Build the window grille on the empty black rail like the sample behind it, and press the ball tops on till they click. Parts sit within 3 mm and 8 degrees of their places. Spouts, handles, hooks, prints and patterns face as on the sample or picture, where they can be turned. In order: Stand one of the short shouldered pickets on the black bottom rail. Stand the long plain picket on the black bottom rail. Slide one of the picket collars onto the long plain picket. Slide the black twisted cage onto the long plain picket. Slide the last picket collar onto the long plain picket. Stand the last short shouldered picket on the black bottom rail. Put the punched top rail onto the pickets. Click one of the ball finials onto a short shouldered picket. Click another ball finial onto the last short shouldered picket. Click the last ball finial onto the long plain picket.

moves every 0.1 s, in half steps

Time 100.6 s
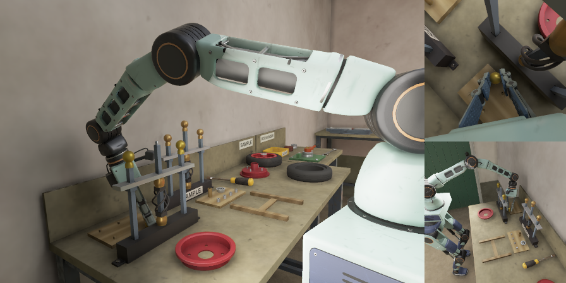C509 R451586437532594513541499409025e489482376

R500462500
R500440500
R500430500
R499422498
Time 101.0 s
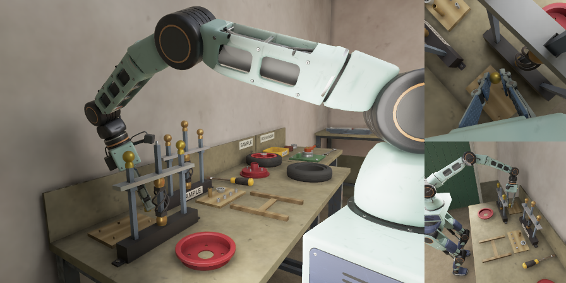C509 R451572438532594514541499409025e491475375

R499420498500498500500
R500414497500496500500
R502408493499494498500
R502402490499492498500
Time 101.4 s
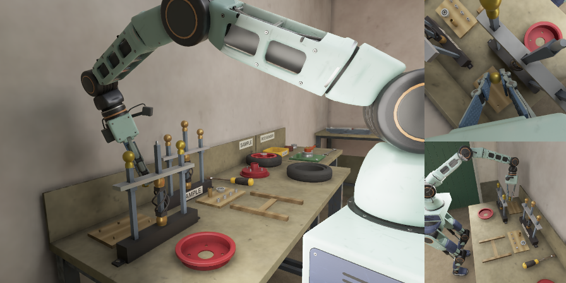C509 R451553437532594514544499410025e495466372

R502398487500490500500
R505396485502490499500
R507394484502490499500
R513398478499488498500
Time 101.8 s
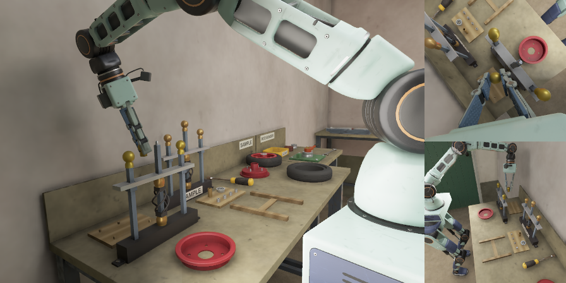C509 R452530433530594518551500414025e500455368

R524404472499488498500
R540430464500488500500
R550456457500490500500
R542488467499494498500
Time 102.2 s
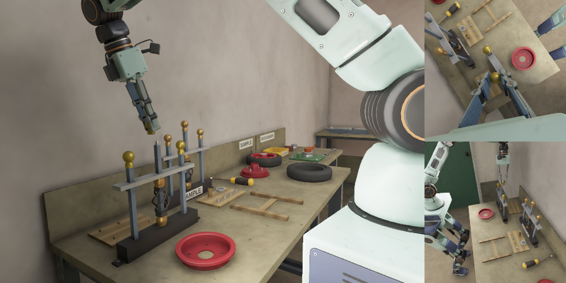C509 R461516425528594520559500419025e510441360

R526508481
R510512494
hold
R500500500500498500500
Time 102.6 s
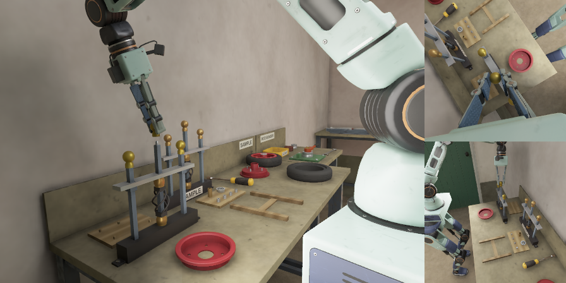C509 R463518424529594520559499419025e513438358

hold
hold
hold
R500504500
R502508499
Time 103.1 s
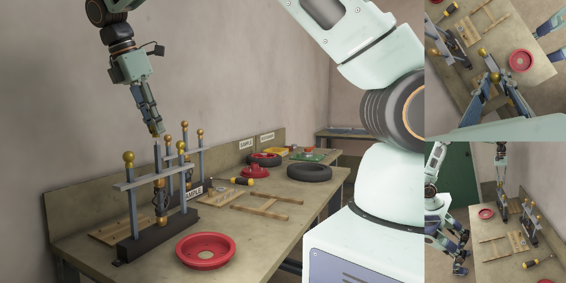C509 R463519424529594520560499420025e513438358

R502510499
R500508500
R500510500
R500510500
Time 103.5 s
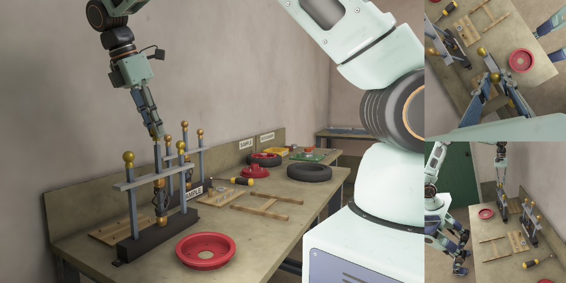C509 R463521424529594520560499420025e513439358

R499510498
R499510498
R500510500
R500508500
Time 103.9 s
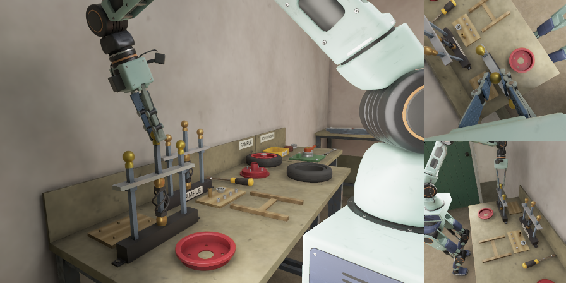C509 R463523424529594520560499420025e512439358

R500508500
R500510500
R500514500
R500518500
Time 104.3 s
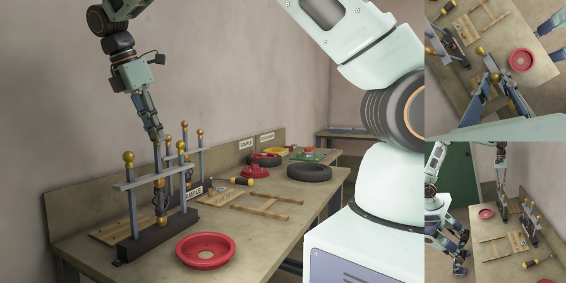C509 R463523424529594520560499420025e512439358

R500524500
R498528501
R498502501
hold
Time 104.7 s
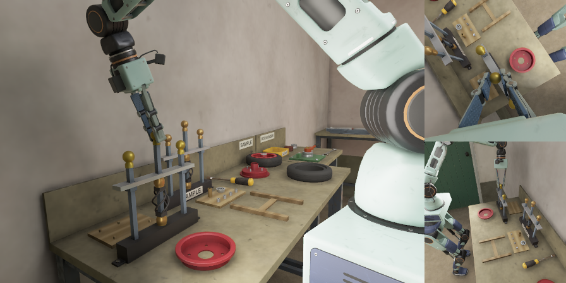C509 R463523424529594520560499420025e512439358

hold
hold
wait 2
R500500500500500500500
hold
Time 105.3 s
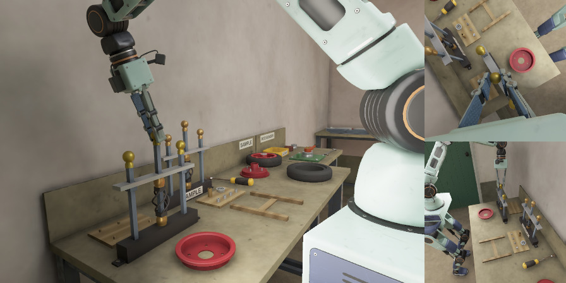C509 R463523424529594520560499420025e512439358

hold
hold
R500500500500500500519
hold
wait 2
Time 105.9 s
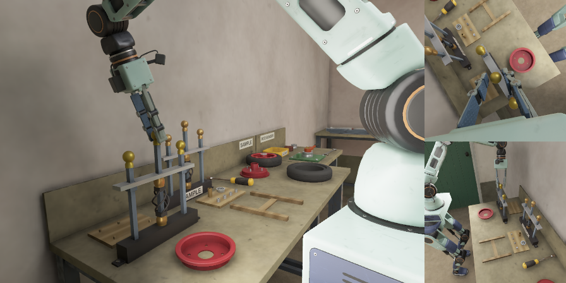C509 R463523424529594520560499420044e512439358

hold
hold
R499494498
R493478495497500500500
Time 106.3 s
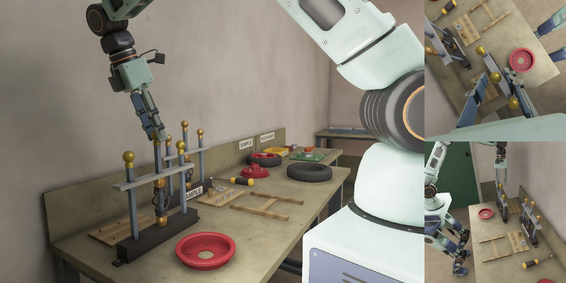C509 R463522423529594520560499420045e513439358

R489456491
R490430488
R499414483
R513414476
